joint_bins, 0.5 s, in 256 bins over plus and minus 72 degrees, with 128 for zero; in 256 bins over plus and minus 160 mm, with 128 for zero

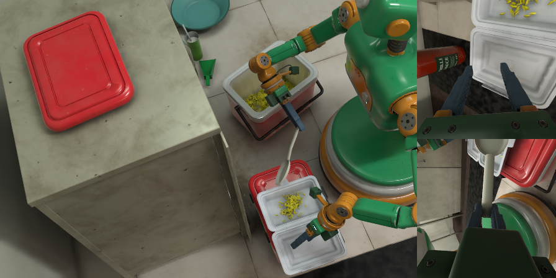R joints 20 27 -18 100 90 -98 21, 287 -37 373, -26 79 -56, 12 -55 -83, 15. L joints 40 74 -68 113 -138 49 -22, 398 277 299, 50 -1 -87, -84 -25 -48, 50. Torso joints 272. Camera 570 688 1807, -1 -48 -88, -95 28 -15

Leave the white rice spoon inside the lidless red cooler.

132 152 131 131 114 126 78 0 128 128 128 128 128 128 128 159 128
